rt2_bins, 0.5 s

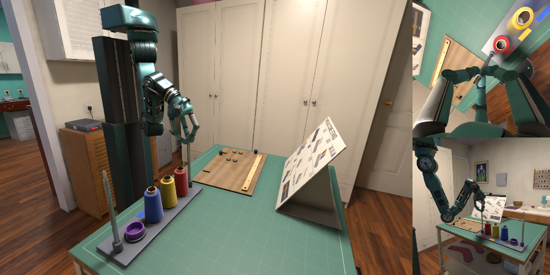R 421 -129 212, 27 4 -96, -95 -15 -27, 6, tips 0 -12 151, 10 6 152, -9 5 152. Base. Camera 838 -670 452, -50 80 -32, 85 53 0

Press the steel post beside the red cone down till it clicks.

0 128 126 120 128 128 128 230 128 128 128 128 128 128 128 128 127 128 128 128
